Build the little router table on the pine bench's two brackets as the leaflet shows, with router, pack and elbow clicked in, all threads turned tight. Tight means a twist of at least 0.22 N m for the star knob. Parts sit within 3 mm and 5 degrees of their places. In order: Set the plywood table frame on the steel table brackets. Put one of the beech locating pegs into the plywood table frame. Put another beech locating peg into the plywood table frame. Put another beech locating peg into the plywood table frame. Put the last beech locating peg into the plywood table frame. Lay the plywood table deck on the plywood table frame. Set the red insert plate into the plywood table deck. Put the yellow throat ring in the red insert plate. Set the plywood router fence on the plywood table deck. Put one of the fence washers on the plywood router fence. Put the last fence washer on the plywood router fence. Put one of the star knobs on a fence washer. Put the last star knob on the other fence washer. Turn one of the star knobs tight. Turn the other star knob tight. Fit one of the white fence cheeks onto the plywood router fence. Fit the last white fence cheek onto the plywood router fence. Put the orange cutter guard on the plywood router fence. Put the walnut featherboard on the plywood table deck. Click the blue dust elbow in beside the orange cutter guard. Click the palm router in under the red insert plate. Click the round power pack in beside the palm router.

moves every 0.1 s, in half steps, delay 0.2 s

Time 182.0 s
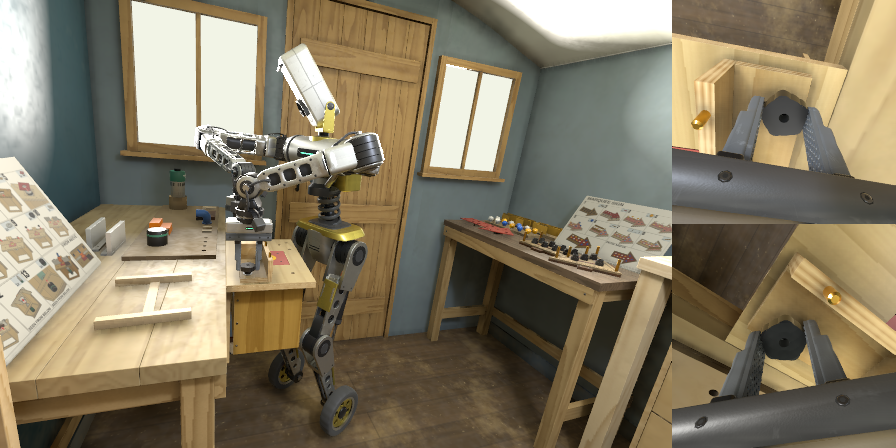C514 R429586519500600500581500442037e380510568 L452586450500600500400500494037e519505454

R498500499500618500500 L498500499500616500500
R498500499500618500500e500502500 L498500499500616500500
R500500500500618500500 L500500500500618500500
R500500500500618500500 L500500500500618500500
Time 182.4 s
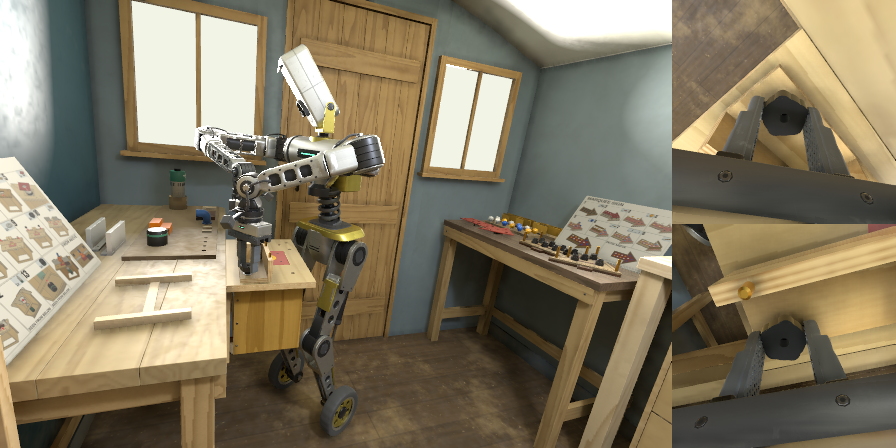C514 R429586519500600500508500400037e380511568 L452586450500600500431500572037e519506454

R500500500501616498500e499506502 L498500499500616500500e500504500
R498500499501616498500 L498500499500616500500
R500500500501618498500 L498500499500618500500
R500500500501618498500e499504502 L497500501500618500500e500502500
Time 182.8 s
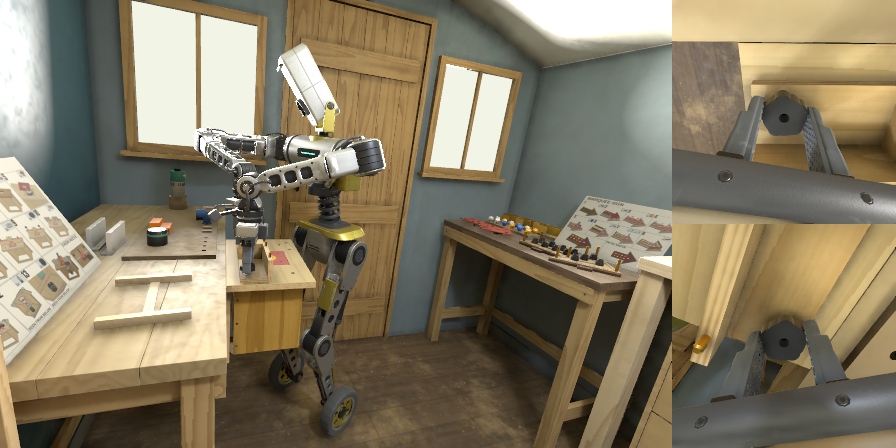C514 R429586519500600499422499438037e379512568 L452586450500600500522500598037e520507454

R500500500501616498500 L497500501500618500500
R500500500501616498500 L497500501500618500500
R500500500501618498500 L499500502500616500500e500500500
R500500500501618498500 L499500502500616500500
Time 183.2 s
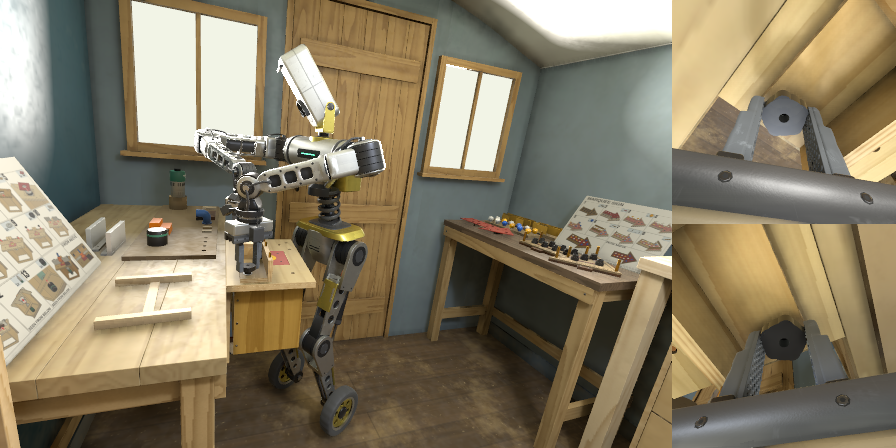C514 R429586519499600499400499509037e379513569 L452586450500600500583500555037e520509454

R500500500501618498500e496506505 L499500502500618500500
R500500500499618497500 L499500502500618500500e500502500
R500500500499616497500 L499500502500618500500
R500500500498616499500 L499500502500618500500
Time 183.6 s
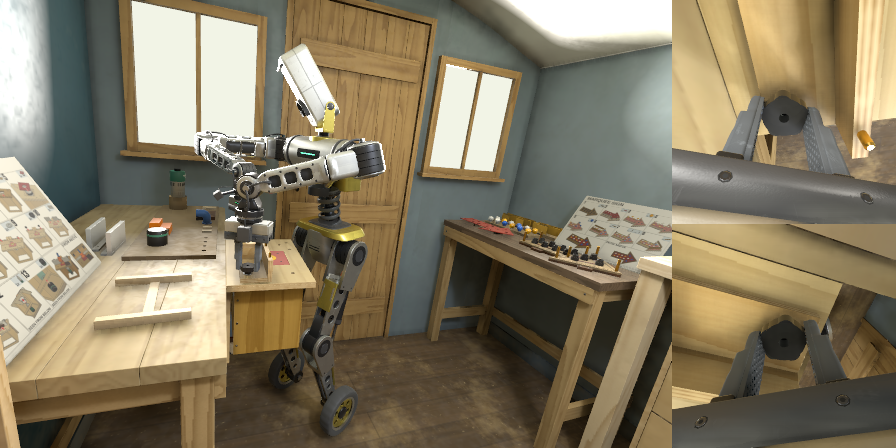C514 R428586519499600500443499582037e379515569 L452586450500600500596500472037e520509454

R500500500498618499500 L500500500500616500500e500502500
R500500500498610499500 L500500500500608500500
R500500500498568499500e499502502 L500500500500570500500
R500500500498526499500
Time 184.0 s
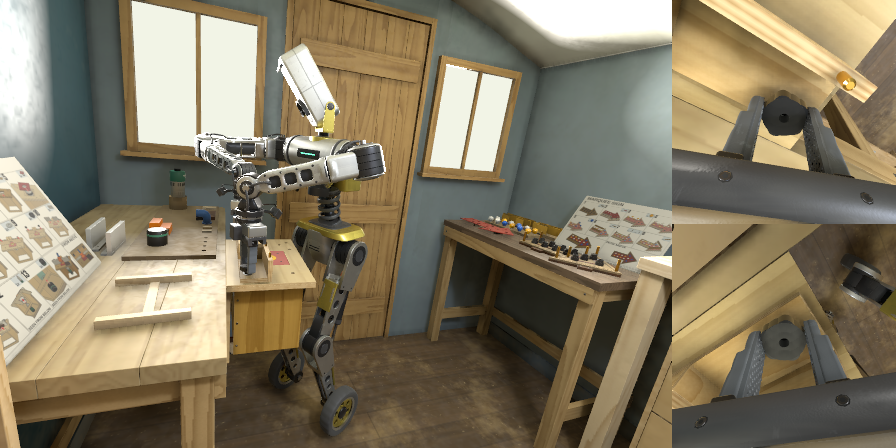C514 R428586519499600501525500597037e379518569 L452586450500600500542500409037e520510454

L500500500500504500500
hold
R500500500498498499511 L500500500500500500511
hold
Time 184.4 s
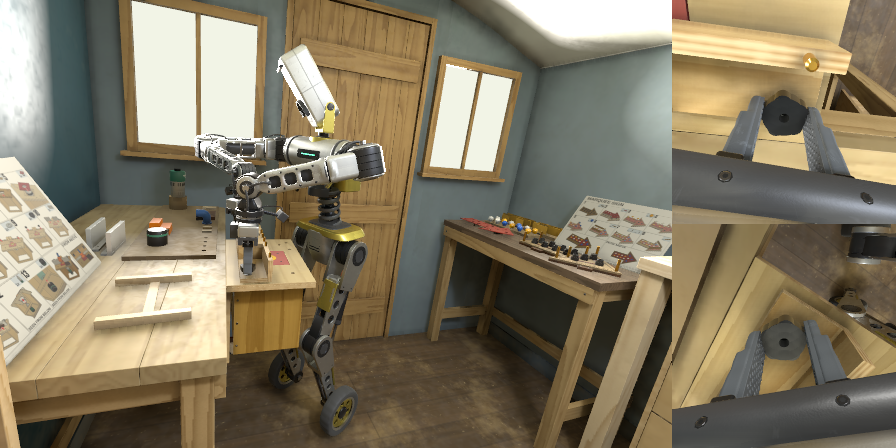C514 R429586519499600501545500589037e379517569 L452586450500600500522500402037e520510454

hold
R500500500500500500500
R500500500500494500500 L500500500500496500500
R500500500500454500500 L500500500500476500500
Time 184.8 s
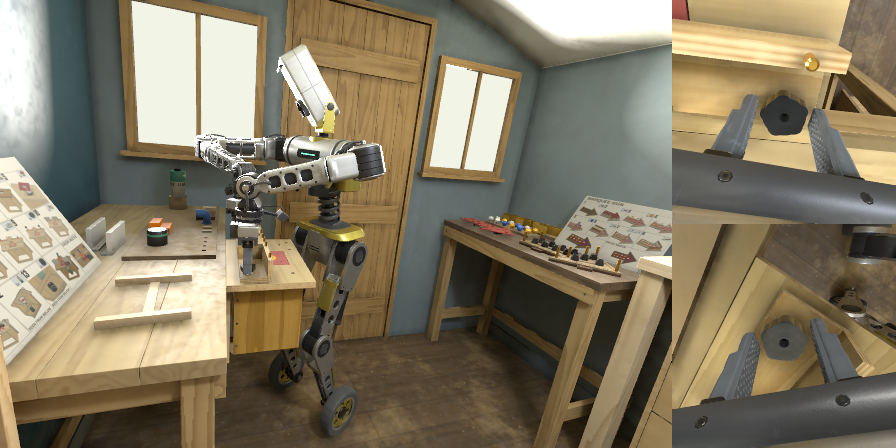C514 R428586519500600500544500590048e379517569 L451586450500600500522500402048e520510454

R500500500500412500500 L500500500500456500500
R501500498500392500500e501488496 L500500500500446500500e496492501
R501500498500388500500 L500500500500444500500
R500500500500386500500 L500498500500444500500
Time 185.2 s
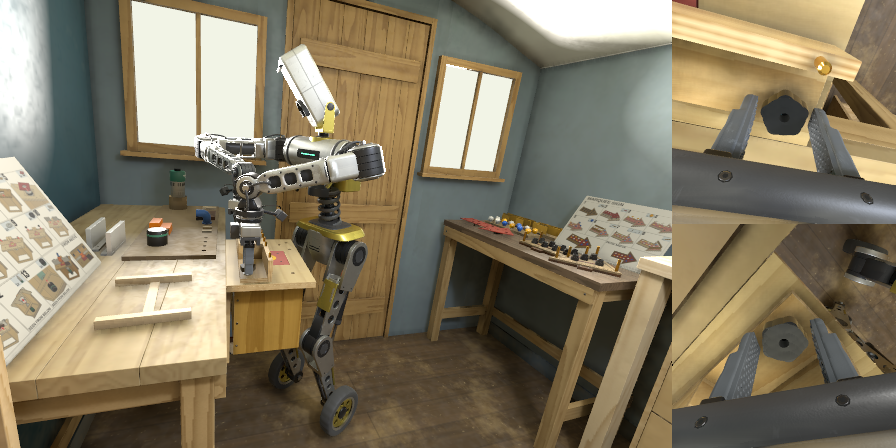C514 R428586519500600500502500600048e379516569 L451586450500600500543500410048e520510454

R500500500500386500500e501490498 L500500500500444500500
R500500500500388500500 L500500500500444500500
R500500500500388500500 L500502500500444500500
R499500502500388500500 L500502500500444500500
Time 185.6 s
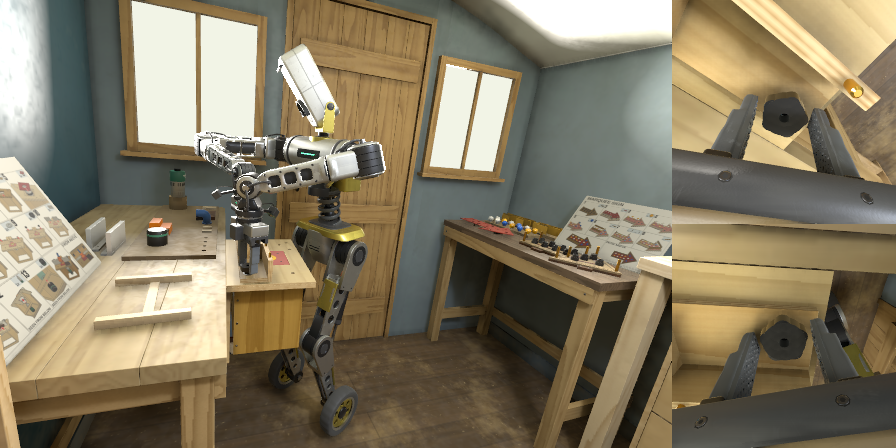C514 R429586519500600500427500568048e379514569 L451586450500600500576500435048e520509454

R500500500500388500500e501488498 L500500500500446500500e500502500
R500500500500388500500 L500498500500446500500
R500500500500394500500 L500498500500448500500e496494501
R500500500500434500500 L500498500500466500500
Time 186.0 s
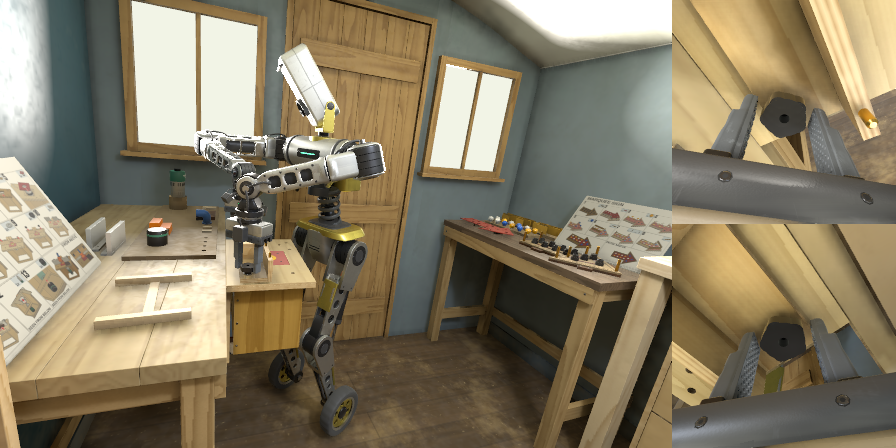C514 R429586519500600500400500492048e379513568 L452586450500600500596500471048e520510454

R500500500500476500486 L500500500500488500486
hold
hold
hold
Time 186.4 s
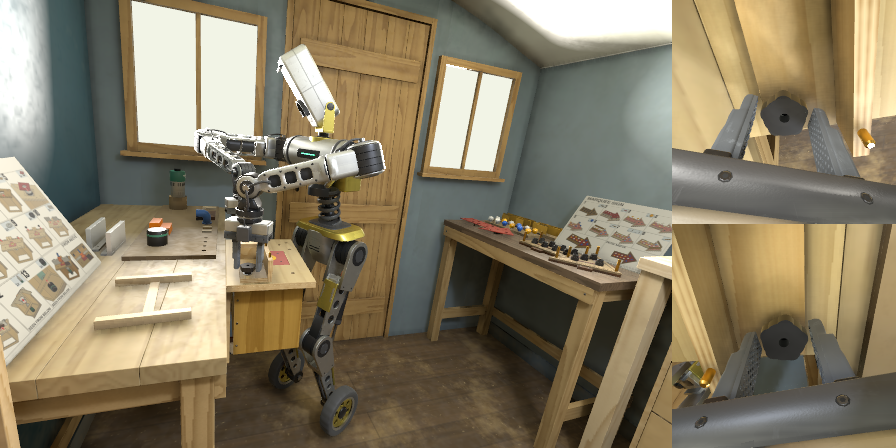C514 R429586519500600500412500453037e379512568 L452586450500600500600500491037e520509454

R500500500500508500496 L500500500500504500500
R500500500500540500500 L500500500500520500496
R500500500500576500500 L500500500500538500500
R500500500500596500500e500504500 L500500500500546500500
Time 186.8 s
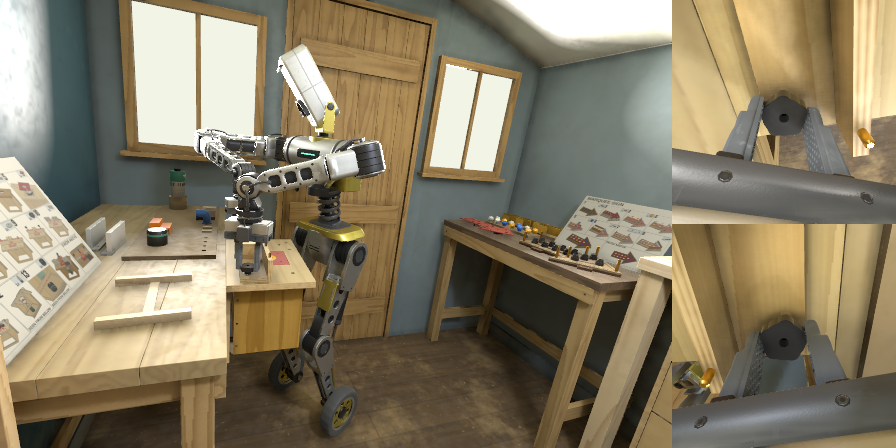C514 R429586519500600500409500459037e379513569 L452586450500600500599500488037e520509454

R500500500500598500500 L500500500500546500500
R500500500500598500500 L500500500500546500500
R500500500500598500500e500504500 L500500500500548500500
R500500500500598500500 L500500500500548500500
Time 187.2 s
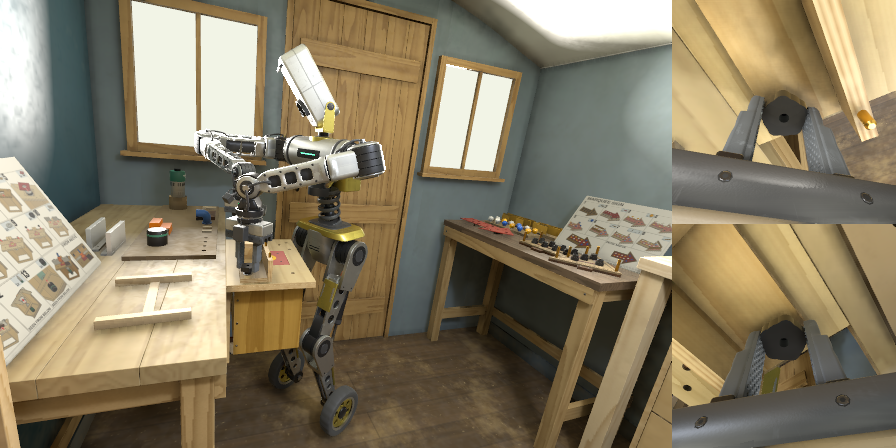C514 R429586519500600500406500535037e379514569 L452586450500600500588500453037e520510454

R500500500500598500500 L500500500500548500500e496494501
R498500499500600500500 L500502500500548500500
R498500499500600500500e500502500 L500502500500550500500
R498500499500600500500 L500502500500552500500
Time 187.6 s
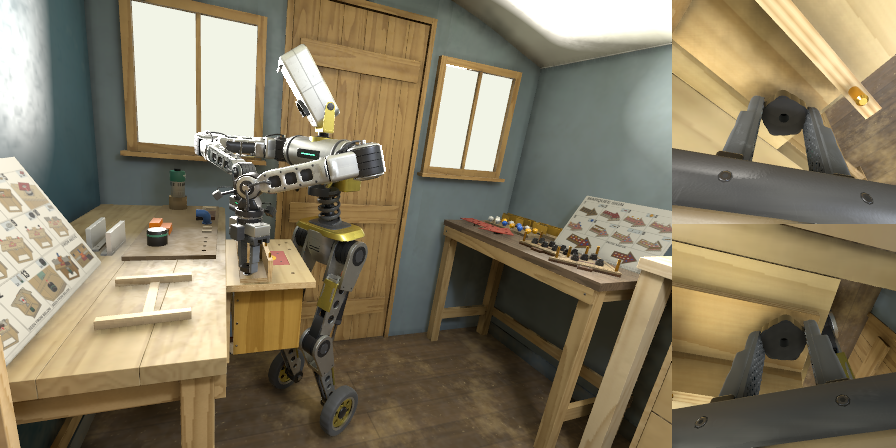C514 R429586519500600499445500584037e379516569 L452586450500600500571500429037e520509454

R498500499500594500500 L500502500500548500500
R498500499500562500500 L502502501500532500504
R498500499500526500504
hold
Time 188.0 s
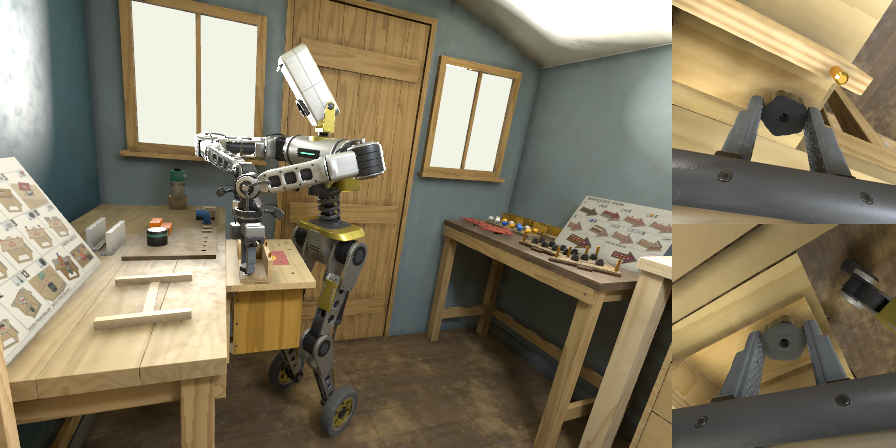C514 R428586519499600500508500600038e379517569 L452586450500600500546500411038e520509454

hold
hold
hold
R501500498500492500500 L500500500500492500500
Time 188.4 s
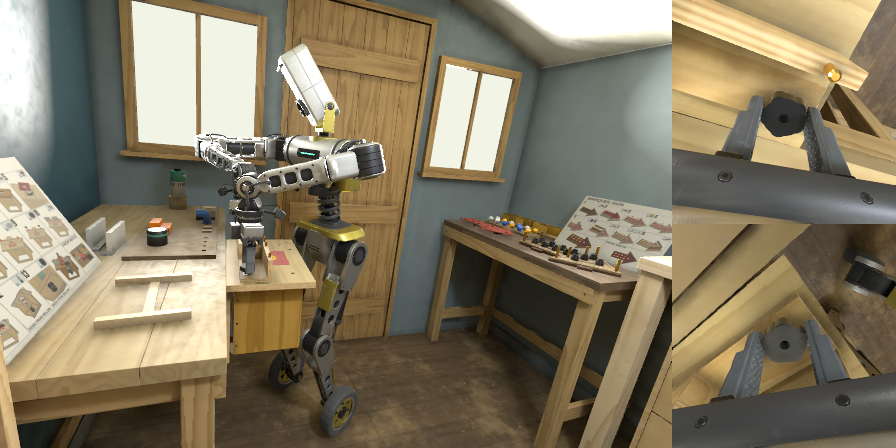C514 R428586519499600500512500599038e379517569 L452586450500600500544500410038e520510454

R501500498500480500511 L500500500500480500510
R501500498500480500500 L500500500500480500500
hold
hold
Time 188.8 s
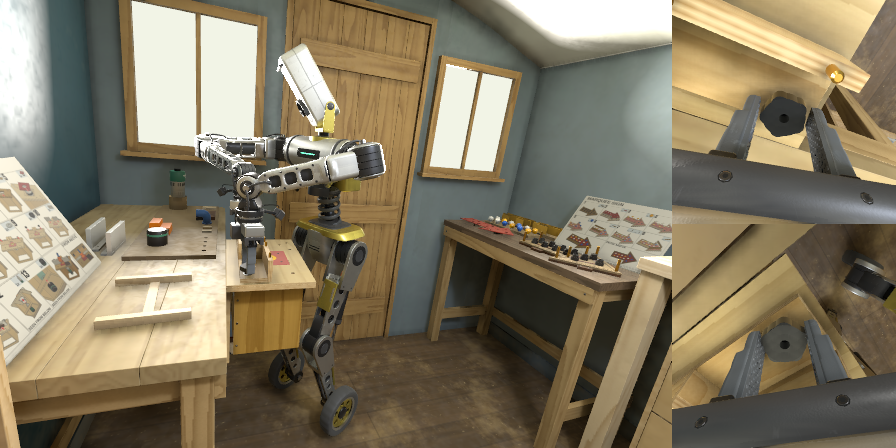C514 R428586519499600500504500600049e379517569 L452586450500600500551500414048e521510454

R500496500 L500494500
R497472503500494500500 L500468500
R486450504499488502500 L500438500
R450456504501476504500e485464531 L500414500e506484500
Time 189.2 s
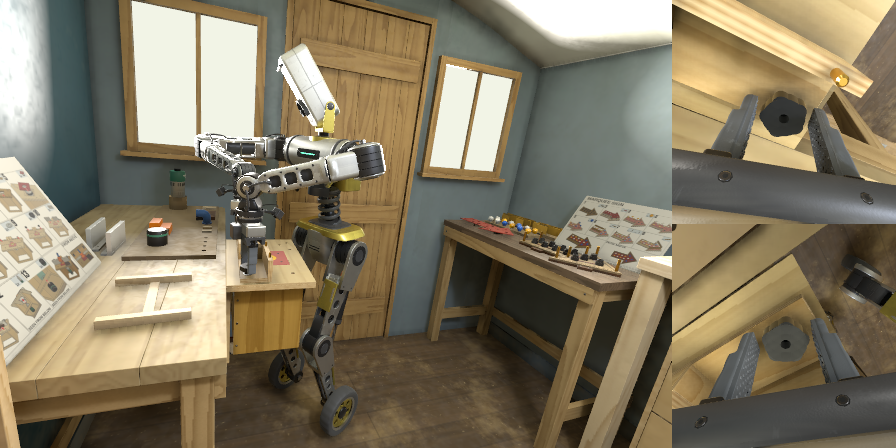C514 R428585519499600500502500600049e379515570 L452585450500600500552500415048e521509454

R411472506504466506500 L500406500e507458504
R393484510505462504500 L500418500e502448507
R390488517504464501500 L497436501
R392490524504466499500 L499468502
